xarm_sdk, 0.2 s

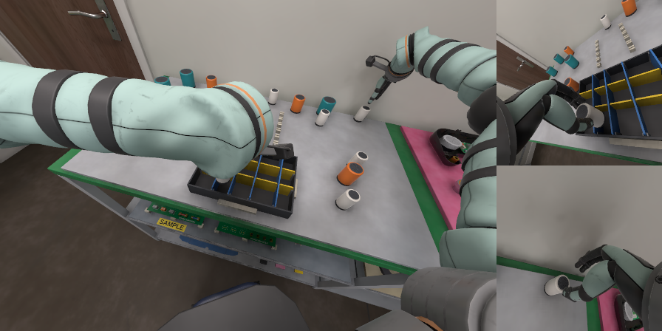R 625 -657 110, 0 1 -100, 50 -87 0, 42, tips 13 12 104, 18 66 106, 4 67 105. L 435 -59 128, -1 -1 -100, -100 -4 1, 27, tips 12 -19 104, 18 -58 105, 4 -59 105. Base. Head -17 38. Camera 219 -28 411, 56 -23 -80, -28 -96 8
right.set_servo_cartesian([625.4, -657.0, 110.2, -179.7, -0.3, 29.7])
right.set_gripper_position(443)
right.move_thumb(12.6, 11.9, 104.3)
right.move_index(17.7, 66.4, 105.6)
right.move_middle(3.6, 66.7, 104.9)
left.set_servo_cartesian([435.0, -59.2, 128.2, 179.6, -0.3, -87.8])
left.set_gripper_position(284)
left.move_thumb(12.4, -18.9, 104.2)
left.move_index(17.9, -58.0, 105.2)
left.move_middle(3.8, -58.8, 104.9)
base.move(0.0, 0.0, 0.0)
head.move(-17.1, 37.5)

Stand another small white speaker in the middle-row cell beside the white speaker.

right.set_servo_cartesian([624.5, -656.8, 88.9, -179.6, -0.3, 29.2])
right.set_gripper_position(408)
right.move_thumb(12.6, 14.9, 104.3)
right.move_index(17.7, 63.4, 105.6)
right.move_middle(3.6, 64.7, 104.9)
left.set_servo_cartesian([435.5, -59.1, 120.7, 180.3, -1.0, -87.8])
left.set_gripper_position(127)
left.move_thumb(14.5, -37.0, 99.2)
left.move_index(17.1, -45.5, 101.5)
left.move_middle(4.2, -53.2, 103.0)
